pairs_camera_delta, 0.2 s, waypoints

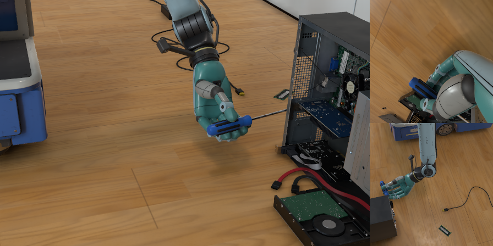R 88 1 1022, 44 47 -77, -11 88 47, 18, tips 20 39 148, 25 76 149, 5 74 149, -15 71 145, -33 70 130. Camera 573, 3 -88 -47

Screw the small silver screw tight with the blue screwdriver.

position x=-2 y=-1 z=+0 rotation rx=+0.0 ry=-0.1 rz=+0.0 grip=-15 thumb thumb_x=+0 thumb_y=+15 thumb_z=-5 index index_x=+0 index_y=-10 index_z=-3 middle middle_x=+0 middle_y=-6 middle_z=-2 ring ring_x=+0 ring_y=-1 ring_z=+0 little little_x=+0 little_y=+0 little_z=+0
